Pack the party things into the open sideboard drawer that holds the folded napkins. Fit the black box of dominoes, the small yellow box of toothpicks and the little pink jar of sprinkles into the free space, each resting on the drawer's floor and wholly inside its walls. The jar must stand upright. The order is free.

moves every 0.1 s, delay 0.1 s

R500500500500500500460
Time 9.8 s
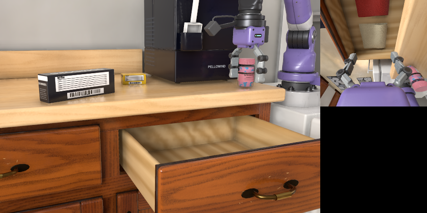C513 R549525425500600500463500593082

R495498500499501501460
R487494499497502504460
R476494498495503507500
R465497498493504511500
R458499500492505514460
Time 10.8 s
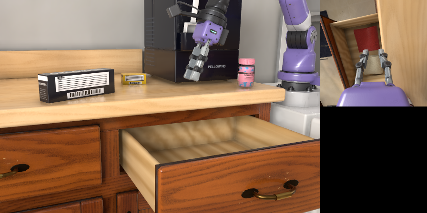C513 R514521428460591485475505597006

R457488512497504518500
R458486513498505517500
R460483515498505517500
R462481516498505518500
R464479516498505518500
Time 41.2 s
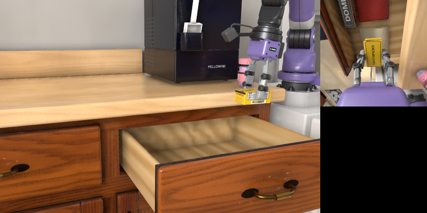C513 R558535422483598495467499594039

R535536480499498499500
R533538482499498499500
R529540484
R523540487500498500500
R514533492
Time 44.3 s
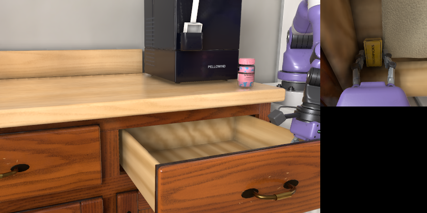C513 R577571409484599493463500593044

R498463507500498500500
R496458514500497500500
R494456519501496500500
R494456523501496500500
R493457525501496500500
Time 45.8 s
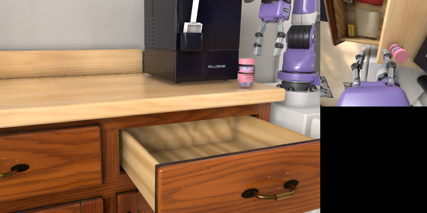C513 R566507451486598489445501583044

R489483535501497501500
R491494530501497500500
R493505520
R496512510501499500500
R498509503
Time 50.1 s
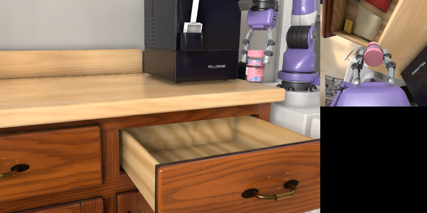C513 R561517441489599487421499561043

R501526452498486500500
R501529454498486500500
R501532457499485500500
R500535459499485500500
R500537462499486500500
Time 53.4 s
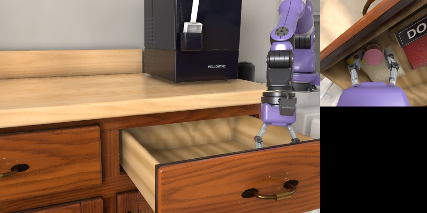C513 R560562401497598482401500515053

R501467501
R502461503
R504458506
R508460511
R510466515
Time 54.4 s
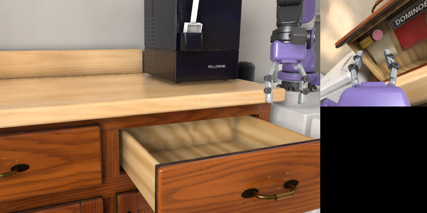C513 R566533409497598482401500515053

hold
R500500500500500500529
hold
hold
hold
hold
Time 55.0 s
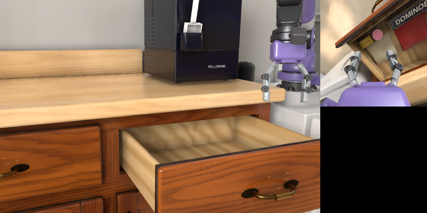C513 R566533409497598482401500515080

hold
hold
hold
hold
hold
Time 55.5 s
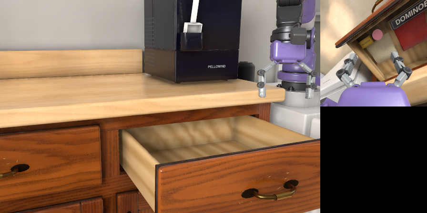C513 R566533409497598482401500515082

hold
hold
hold
hold
hold
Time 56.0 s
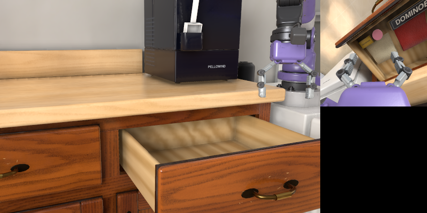C513 R566533409497598482401500515082

done
